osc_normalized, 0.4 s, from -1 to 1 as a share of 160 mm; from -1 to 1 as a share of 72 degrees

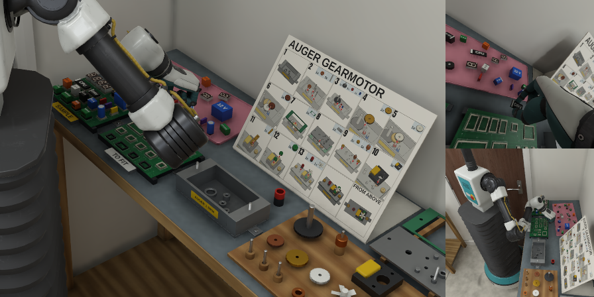R 268 -435 76, 0 -2 -100, 34 -94 1, 5, tips 14 31 125, 16 59 126, 6 44 67, -10 41 60, -22 40 54. Base. Camera -1234 -315 1039, 81 -12 -58, -11 -99 6

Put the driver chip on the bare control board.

[-0.226, 0.342, -0.107, -0.005, -0.004, 0.147, 1.00, 0.000, 0.000, 0.000, 0.000, 0.000, 0.000, 0.000, 0.000, 0.000, 0.000, 0.000, 0.000, 0.000, 0.000, 0.000, 0.000, 0.000, 0.000]
